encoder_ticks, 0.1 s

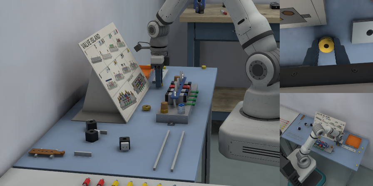R joints 20 28 113 0 40 -33, 513 -169 19, -1 0 -100, 22 -98 0, 27. Torso joints 399. Camera -178 1516 566, 40 -86 -31, -91 -41 -2
2281,2366,3331,2048,2499,1673,27,399

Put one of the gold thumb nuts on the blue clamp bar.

2281,2325,3325,2048,2544,1650,0,399
